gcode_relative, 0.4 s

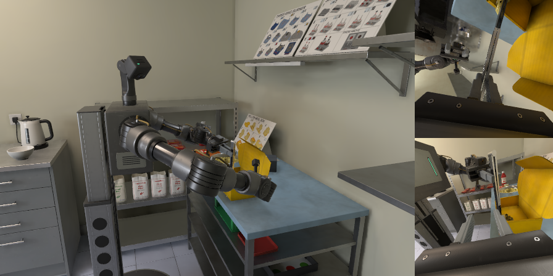R 476 -244 1023, -19 98 -10, 98 19 1, 44. L 502 -121 1082, 53 -80 -28, 84 54 3, 11. Base. Camera 99 -1309 1479, 23 94 -25, 97 -24 -1

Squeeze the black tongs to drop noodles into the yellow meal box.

T2 G91 G1 X1.4 Y0.5 Z-42.6 A-0.5 B1.0 C-0.1 S6.0
